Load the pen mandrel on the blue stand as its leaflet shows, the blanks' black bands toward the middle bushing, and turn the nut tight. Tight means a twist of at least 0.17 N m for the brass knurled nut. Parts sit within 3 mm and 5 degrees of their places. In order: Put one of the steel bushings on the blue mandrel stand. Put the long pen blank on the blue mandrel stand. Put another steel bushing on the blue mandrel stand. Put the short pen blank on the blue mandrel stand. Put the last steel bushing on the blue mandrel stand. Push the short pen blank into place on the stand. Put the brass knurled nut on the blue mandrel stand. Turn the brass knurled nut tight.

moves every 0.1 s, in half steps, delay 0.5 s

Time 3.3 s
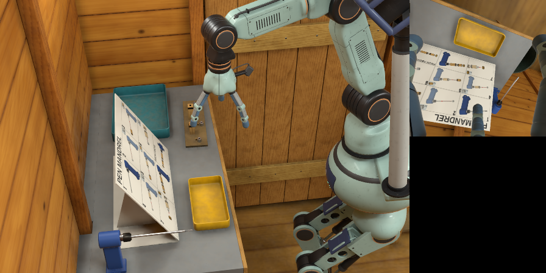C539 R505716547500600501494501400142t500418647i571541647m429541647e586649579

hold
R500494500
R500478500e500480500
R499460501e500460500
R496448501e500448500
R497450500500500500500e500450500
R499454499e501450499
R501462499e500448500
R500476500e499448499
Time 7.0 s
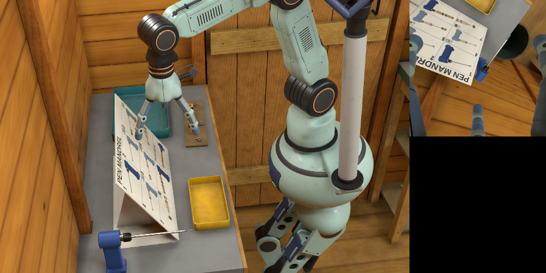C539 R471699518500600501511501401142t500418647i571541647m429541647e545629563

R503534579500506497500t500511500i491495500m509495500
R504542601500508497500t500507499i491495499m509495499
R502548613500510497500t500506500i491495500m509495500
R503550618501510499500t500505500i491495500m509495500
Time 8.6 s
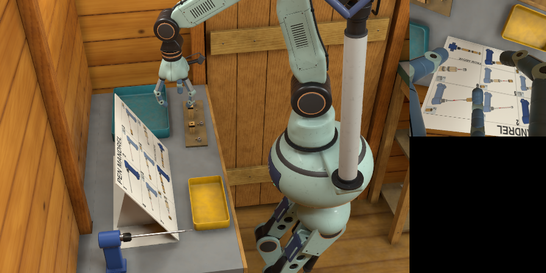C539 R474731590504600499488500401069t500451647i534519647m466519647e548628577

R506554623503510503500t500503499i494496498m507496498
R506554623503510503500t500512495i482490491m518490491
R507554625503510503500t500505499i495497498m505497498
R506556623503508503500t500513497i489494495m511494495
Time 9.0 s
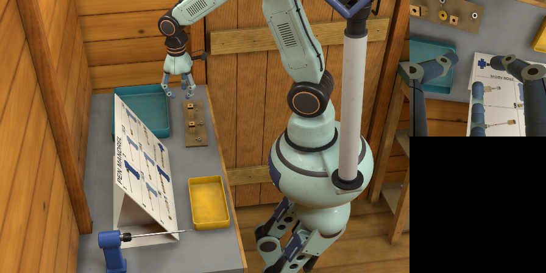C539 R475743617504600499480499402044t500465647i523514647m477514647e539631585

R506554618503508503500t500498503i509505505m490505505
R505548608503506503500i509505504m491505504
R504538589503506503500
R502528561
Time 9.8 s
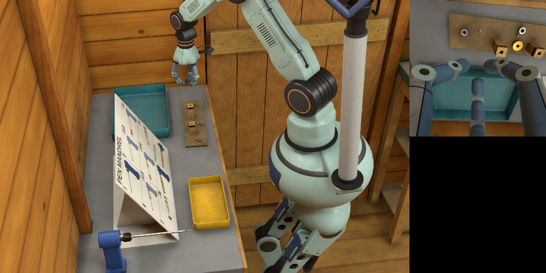C539 R479765666501600499468499405022t500479646i516509645m484509645e525649615

R503522500500494500500
R507546499500488500500
R513570499500482500500
R514580500501478501500
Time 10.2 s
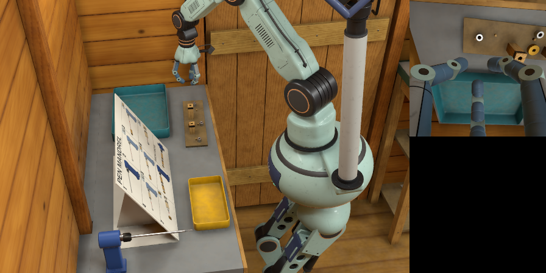C539 R479768674500600500467500406030t500477647i520512647m480511647e523653621

R514574500501480501500
R510554499500484500500
R506528500
R500508500
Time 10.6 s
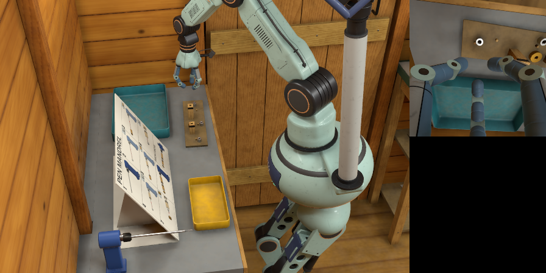C539 R480775674500600500473500404030t500477647i520512647m480511647e522655622

hold
R501500499
hold
R500504500
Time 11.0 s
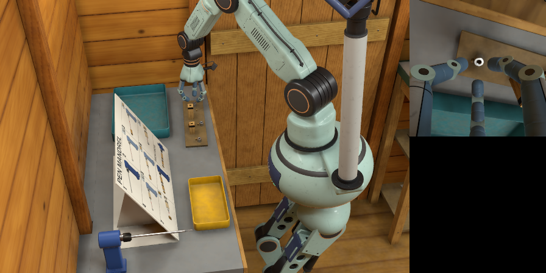C539 R483789674500600499486499401030t500477647i520512647m480511647e519662627

R501508499
R501510499
R500510497
R500510497
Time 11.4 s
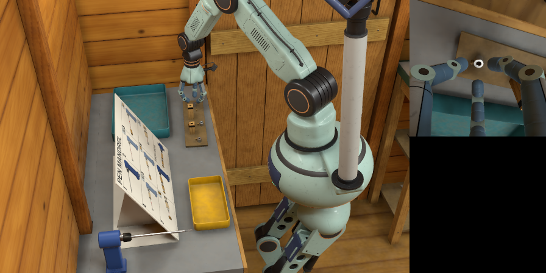C539 R483790674500600499486499401030t500477647i520512647m480511647e519662627

R500508500
R500508500
R500510500
R500510500
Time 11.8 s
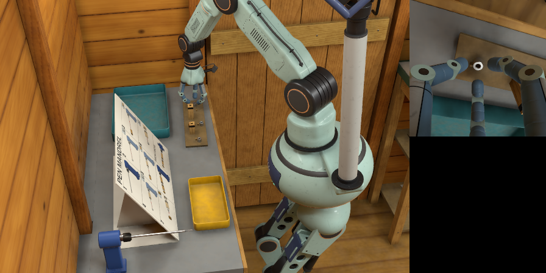C539 R483791673500600500486500401030t500477647i520512647m480511647e518663628

R500510500
R500510500
R500510500
R500500500
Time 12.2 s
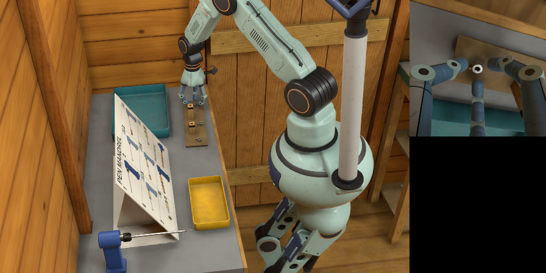C539 R483793673500600499486499401030t500477647i520512647m480511647e518664628

Rt500499500
hold
hold
hold
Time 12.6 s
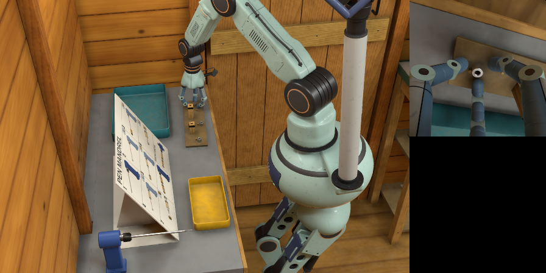C539 R483795673500600500486500401030t500477647i520512647m480511647e517666629

hold
Rt500501500i499499500m501499500
Rt500505500i496497500m504498500
hold
Rt500505500i495498500m505498500
Rt500505500i495498500m505497500
Rt500505500i495498500
Rt500505500i495497500m505497500
Rt500505500i495497500m505497500
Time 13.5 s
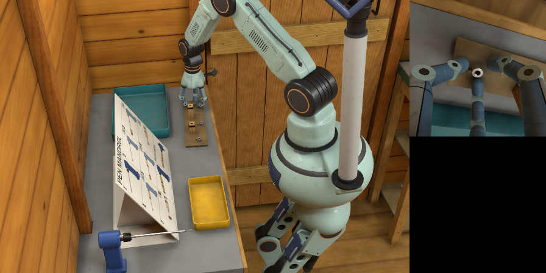C539 R483795673500600500486499401028t500478647i519511647m481511647e517666629

Rt500500499i495497500m505497500
Rt500504498i495497497m505497497
Rt500509495i490494493m511494493
Rt500513494i486492490m514492490
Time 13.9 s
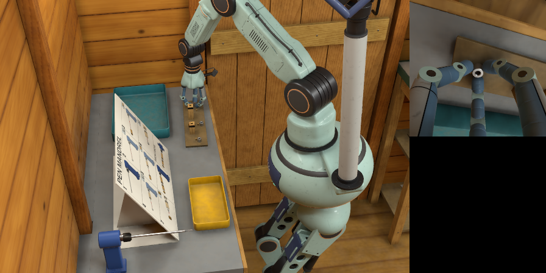C539 R483795673500600500486500401015t500485647i513508647m487508647e517666629

Rt500510495i489494493m511494493
R500494500
R500484500t500509496
R500472500
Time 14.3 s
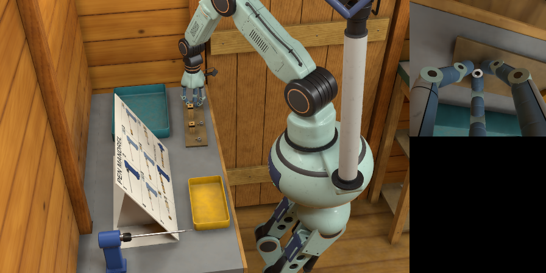C539 R483795673500600500486500401011t500485647i511506648m488506648e517665629

R500462500
R500468500
R501484499
hold
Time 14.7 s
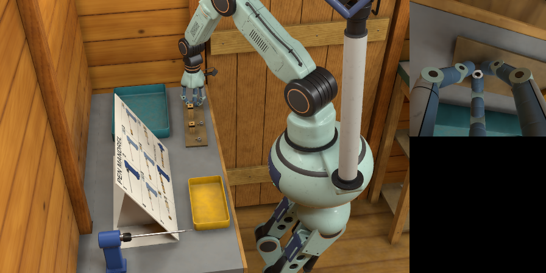C539 R483794673500600500486500401009t500487646i511506646m489506646e517665629

hold
R501498499501498499500
R509486483506492497500
R518472464511482495500
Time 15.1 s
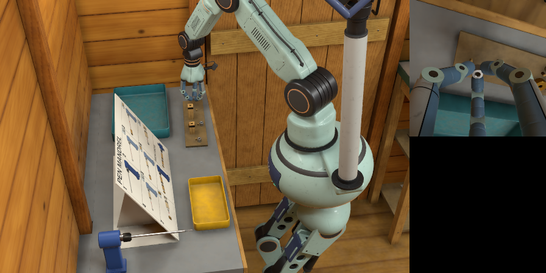C539 R483788673500600500486500401009t500487646i511506646m489506646e519661627

R526458434520470492500
R530452409524458488500i488494494m512493493
R523458388525450485500t500511495i487493493m514493492
R514468375522444485500t500512494i485492491m516492490
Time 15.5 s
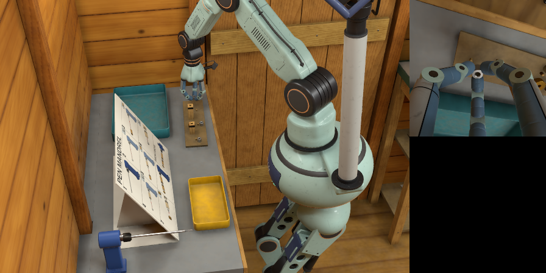C539 R483787673501600500487501401009t500487646i511506646m489506646e519661626

R506480369520440486500i484491490m516491490
R498490370519442485500t500511494i486492491m514492491
R496496373519444485500t500512494i484491490m516491490
R493500375519446488500t500511494i486492491m514492491
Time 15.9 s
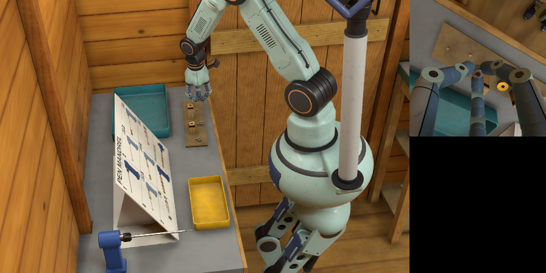C539 R489778657505599516513516402009t500487646i511506646m489506646e523648613

R492504378520448489500t500512494i484491491m516491490
R491506382522450491500
R491506388523452495500
R491506391524452499500
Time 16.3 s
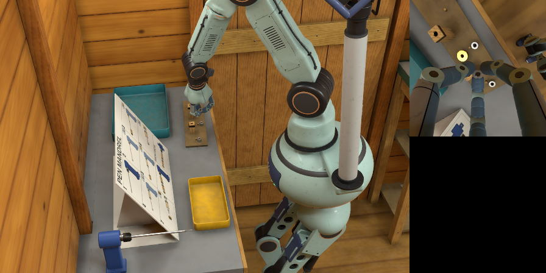C539 R489774629503594534555527421009t500488646i511506646m489506646e526639592

R492506392525454501500
R495506392527452502500
R498506392528450507500
R501504390529448511500
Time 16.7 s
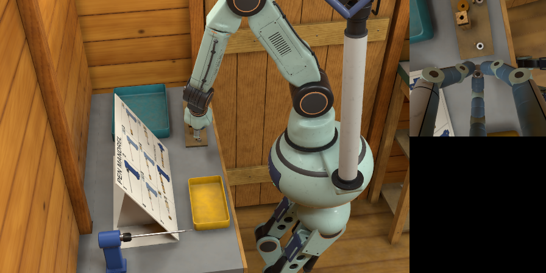C539 R487774606495588547580532449009t500488646i511506646m489506646e524638575

R504502387531446515500
R506500387532444517500
R511500386532442519500
R515498390529440522500
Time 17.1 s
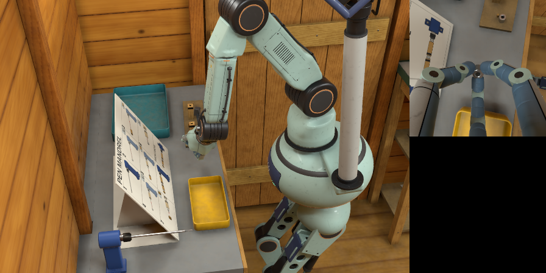C539 R485775579472575560592539494009t500488646i511506646m489506646e521643556

R517496396528440524500i484492490
R520496402529442525500
R523494402529442528500
R524492403527442529500
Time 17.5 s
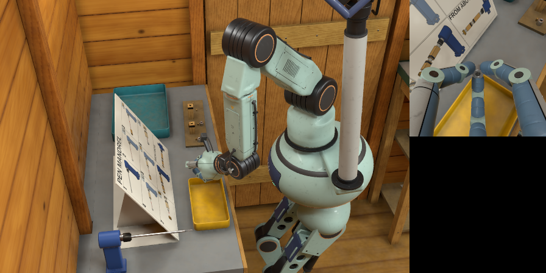C539 R485775554440555557580545540009t500488646i511506646m489506646e524652532

R527492406526444531500
R525494416523450530500
R522494433519460526500
R514496454514474517500
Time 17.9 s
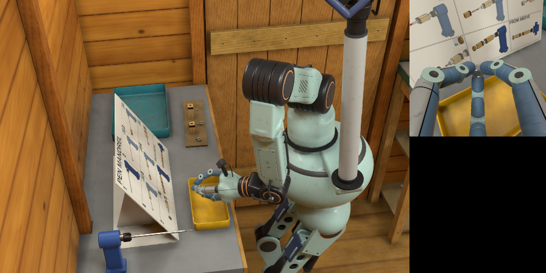C539 R489773531411531533545543578009t500488646i510506646m489506646e534665509

R506498478507486510500
R502500493t500510495i486494492m514492492
Rt500508496i488495493m511493493
hold
